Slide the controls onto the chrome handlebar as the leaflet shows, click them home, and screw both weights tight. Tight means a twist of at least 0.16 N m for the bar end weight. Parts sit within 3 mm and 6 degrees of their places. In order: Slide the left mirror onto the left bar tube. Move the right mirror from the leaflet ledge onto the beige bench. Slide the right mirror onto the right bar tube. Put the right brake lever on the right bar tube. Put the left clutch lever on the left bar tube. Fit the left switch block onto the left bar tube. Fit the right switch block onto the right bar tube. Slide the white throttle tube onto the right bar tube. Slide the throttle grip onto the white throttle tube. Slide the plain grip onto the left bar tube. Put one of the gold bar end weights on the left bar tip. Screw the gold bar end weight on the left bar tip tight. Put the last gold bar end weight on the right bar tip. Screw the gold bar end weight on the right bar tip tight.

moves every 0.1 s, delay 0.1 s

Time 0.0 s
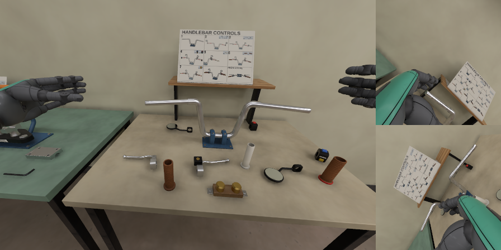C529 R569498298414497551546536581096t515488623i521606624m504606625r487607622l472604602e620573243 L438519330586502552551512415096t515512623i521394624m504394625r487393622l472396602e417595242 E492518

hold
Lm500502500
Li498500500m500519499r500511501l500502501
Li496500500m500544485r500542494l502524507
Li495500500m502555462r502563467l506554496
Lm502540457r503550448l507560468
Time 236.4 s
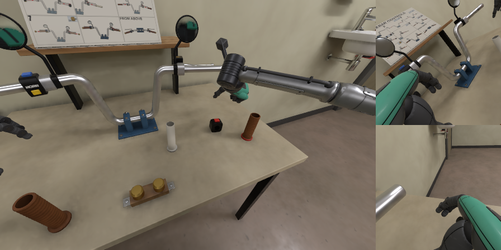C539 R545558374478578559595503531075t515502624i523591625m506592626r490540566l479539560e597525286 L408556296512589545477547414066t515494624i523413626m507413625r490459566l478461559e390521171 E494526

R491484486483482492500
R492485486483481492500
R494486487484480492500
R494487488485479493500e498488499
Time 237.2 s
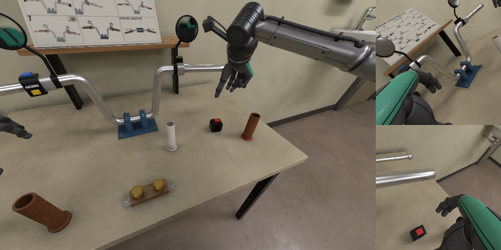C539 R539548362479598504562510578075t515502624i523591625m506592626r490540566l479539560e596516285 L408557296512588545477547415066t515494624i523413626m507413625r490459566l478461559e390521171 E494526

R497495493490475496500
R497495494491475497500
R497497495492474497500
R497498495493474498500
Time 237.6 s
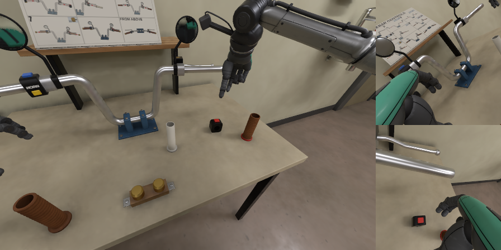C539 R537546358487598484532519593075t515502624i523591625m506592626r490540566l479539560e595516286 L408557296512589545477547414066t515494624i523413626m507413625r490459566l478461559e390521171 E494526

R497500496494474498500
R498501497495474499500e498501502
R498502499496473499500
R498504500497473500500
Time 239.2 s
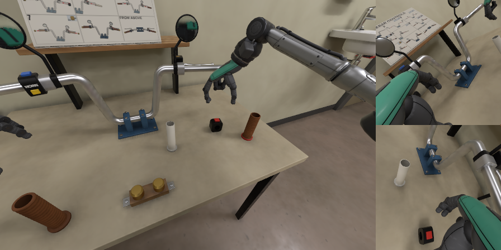C539 R536559361515599495409516539075t515502624i523591625m506592626r490540566l479539560e593528288 L408556296512589545477547414066t515494624i523413626m507413625r490459566l478461559e390521171 E494526

R502519505510475505500
R503520506511476506500
R503520505511477506500e505513496
R503520503511479506500
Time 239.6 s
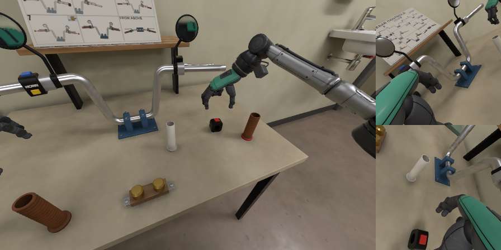C539 R537567364506599513400505507075t515502624i523591625m506592626r490540566l479539560e595535288 L408556296512589545477547414066t515494624i523413626m507413625r490459566l478461559e390521171 E494526

R502517502509483505500
R502514501507488504500
R500508500504493502500
hold
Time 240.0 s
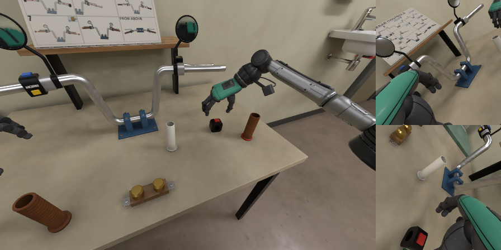C539 R537573366497597525401500486075t515502624i523591625m506592626r490540566l479539560e596539287 L408556296512589545477547414066t515494624i523413626m507413625r490459566l478461559e390521171 E494526

hold
hold
R502512503t500502500i500499500m500498500
R504524505t500508500i500496500m500497499l500500499
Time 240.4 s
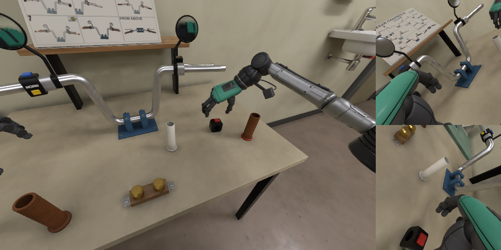C539 R537574366496597526401500484075t515502624i523591625m506592626r490540566l479539560e596539287 L408556296512589545477547415066t515494624i523413626m507413625r490459566l478461559e390521171 E494526

R505533507t500502500i500499500m500498500
R505533507500501500500
R504529506t500497500
R503522504
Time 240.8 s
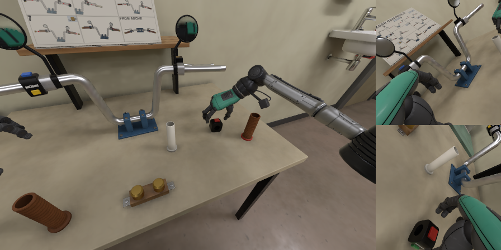C539 R539586368496597526401500484070t515505624i523590625m506590625r490540566l478539559e594544287 L408556296512589545477546414066t515494624i523413626m507413625r490459566l478461559e390521171 E494526

R501512503
R501504501501500500500
Re502496499
hold
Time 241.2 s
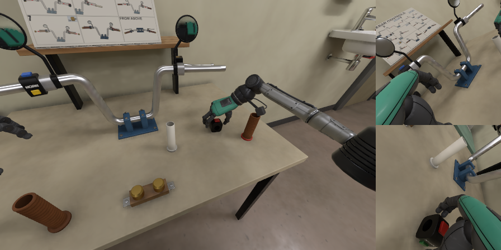C539 R540592370496597526401500485071t515504624i523590625m506590626r490540566l478539559e593546287 L408556296512589545477547414066t515494624i523413626m507413625r490459566l478461559e390521171 E494526

hold
Rt500502500i500497500m500497500
Rt500504500i500495500m500495500
Rt500505500i500495500m500495500
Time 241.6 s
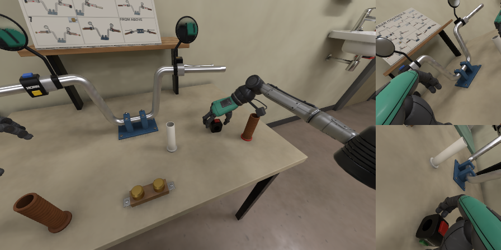C539 R540592370496596526401500485070t515504624i523589625m506589626r490540566l478539559e593546287 L408557296512589545477547414066t515494624i523413626m507413625r490459566l478461559e390521171 E494526

Rt500504500i500495500m500495500
Rt500504500i500495500m500495500
Rt500504500i500495500m500495500
Rt500504500i500495500m500495500
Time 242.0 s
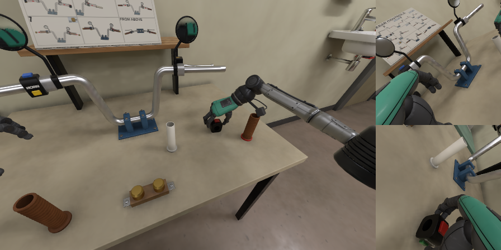C539 R540592370496596526401500485058t515509624i523583625m506583626r490540566l478539559e593546287 L408557296512589545477547414066t515494624i523413626m507413625r490459566l478461559e390521171 E494526

Rt500504500i500495500m500495500
Rt500504500i500495500m500494500
Rt500504500i500495500m500494500
Rt500500499i501500500m500499500
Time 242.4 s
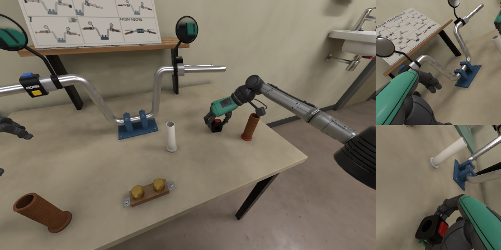C539 R540592370496596526401500485048t515513625i523577625m506577626r490540566l478539559e594546287 L408557296512589545477547414066t515494624i523413626m507413625r490459566l478461559e390521171 E494526

Rt501513498i500495499m500495498r500500499
Rt502526495i499490498m500489496r500500497l501500497
Rt502534492i498484497m500484495
Rr500500497
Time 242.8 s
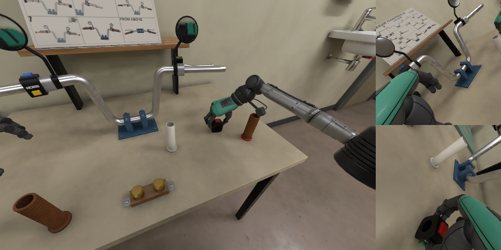C539 R540592370496596526401500485045t515515624i524575625m506575625r490540565l479539558e593546287 L408557296512589545477547414066t515494624i523413626m507413625r490459566l478461559e390521171 E494526

Rt502533491i499483496m500482494r500500497l501500498
Rl500500498
Rr500500497l500500498
Rr500500497l500500498
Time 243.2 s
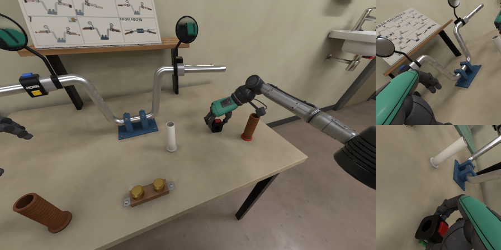C539 R540592370496596526401500485044t515516624i524575625m507575625r490540561l479539555e594546287 L408557296512589545477547414066t515494624i523413626m507413625r490459566l478461559e390521171 E494526

R500497500
R500485500500501500500r500501498l500501498
R503469500500502500500
R510454500500508500500
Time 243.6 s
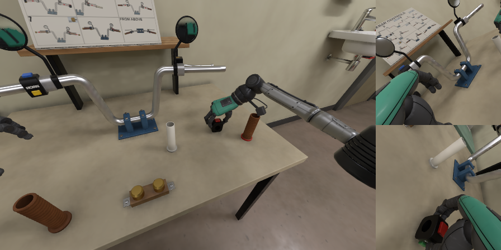C539 R540590370496596526401500485044t515516624i524575625m507575625r491540558l479540553e594545287 L408557296512589545477546414066t515494624i523413626m507413625r490459566l478461559e390521171 E494526

R518446502499514500500t503533491r499501499l500501499
R525452505498521500500
R528464507498525499500e517481491
R526478508498527499500t504534491r500502499l500501499e517486489
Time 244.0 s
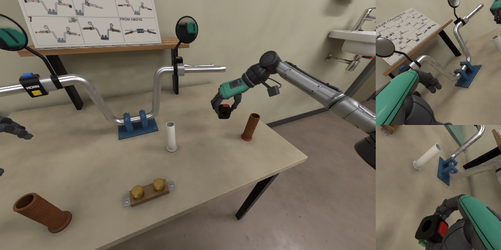C539 R547571371501597525400500503044t515516624i524575625m507575625r490541557l478541551e599538285 L408557296512588545477547415066t515494624i523413626m507413625r490459566l478461559e390521171 E494526

R523487508498527499500e513491491
R520493507499527499500e511493492
R517493507499527499500
R514493506500527499500
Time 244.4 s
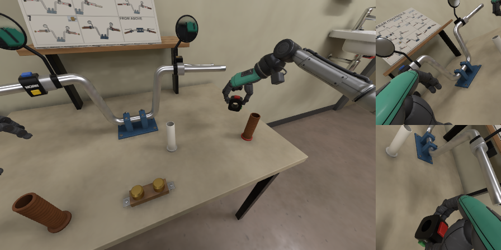C539 R557564373511597520409502541044t516516624i524575625m507575625r490543556l478542551e605533281 L408556296512589545477547414066t515494624i523413626m507413625r490459566l478461559e390521171 E494526

R511492506500528499500
R509490507500528498500
R507486509501528498500
R505481512501527498500
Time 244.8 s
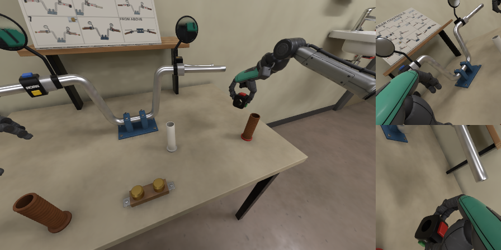C539 R563561376519597514432503573044t516516624i524575625m507575625r490543556l478542551e606530280 L408557296512589545477547414066t515494624i523413626m507413625r490459566l478461559e390521171 E494526

R503476515501527499500
R499469519502527499500e476479515
R494463523502527499500
R483456524502521499500
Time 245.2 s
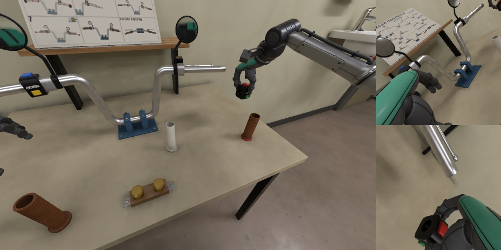C539 R564552382524597506464503593044t516516624i524575625m507575625r490543556l478542551e600525284 L408556296512589545477546414066t515494624i523413626m507413625r490459566l478461559e390521171 E494526

R473457522502515499500
R467468513502508499500
R469483505
R481493500
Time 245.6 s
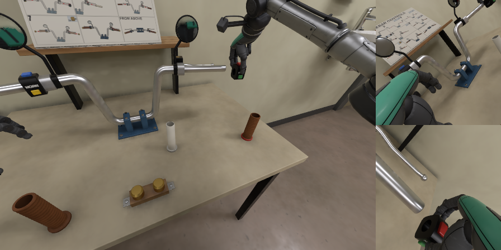C539 R555536390525597503487500599044t516516624i524575625m507575625r490543556l478542551e581515292 L408556296512589545477547414066t515494624i523413626m507413625r490459566l478461559e390521171 E494526

hold
hold
R500500500500500500500
hold
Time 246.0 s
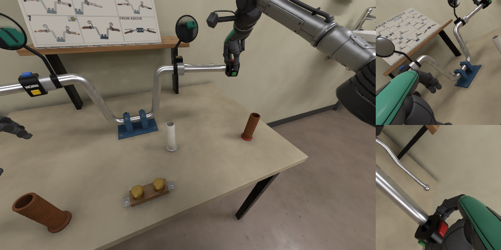C539 R551534390525597503487500599044t516516624i524575625m507575625r490543556l478542551e577514293 L408556296512589545477546414066t515494624i523413626m507413625r490459566l478461559e390521171 E494526

hold
R495499501
R491499502499499501500
hold
